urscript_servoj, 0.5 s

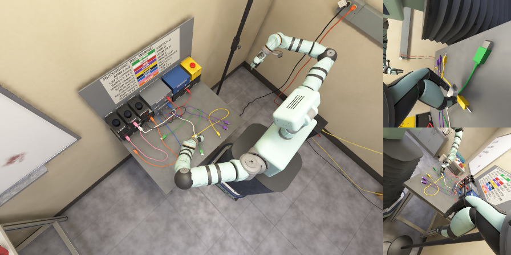R joints 74 106 -73 107 -61 74 91, 399 -367 237, 0 0 -100, 27 96 0, 13, tips 12 21 105, 13 57 105, 5 36 62. L joints 89 77 -121 119 -16 16 26, 383 193 45, 45 -22 -86, 44 90 0, 5, tips 13 -26 104, 13 -50 105, 5 -37 54. Torso joints 264. Base. Camera 198 557 1304, 19 -29 -94, -74 -67 6
servoj([1.2904, 1.8505, -1.2712, 1.8623, -1.0674, 1.2886, 1.5861]) # right
rq_move(215) # right
set_thumb([0.012, 0.021, 0.105]) # right
set_index([0.013, 0.057, 0.105]) # right
set_middle([0.005, 0.036, 0.062]) # right
servoj([1.5502, 1.3396, -2.1177, 2.0782, -0.2866, 0.2761, 0.4539]) # left
rq_move(239) # left
set_thumb([0.013, -0.026, 0.104]) # left
set_index([0.013, -0.050, 0.105]) # left
set_middle([0.005, -0.037, 0.054]) # left
set_torso([0.264])
set_base([0.000, 0.000, 0.0000])

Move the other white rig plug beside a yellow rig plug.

servoj([1.2905, 1.8523, -1.2711, 1.8638, -1.0671, 1.2885, 1.5860]) # right
rq_move(214) # right
set_index([0.013, 0.058, 0.105]) # right
set_middle([0.005, 0.037, 0.062]) # right
servoj([1.4524, 1.2980, -2.0545, 1.7467, -0.4348, 0.7580, 0.1380]) # left
rq_move(255) # left
set_thumb([0.015, -0.042, 0.099]) # left
set_index([0.016, -0.034, 0.099]) # left
set_middle([0.005, -0.038, 0.052]) # left
set_base([0.000, 0.000, -0.0001])
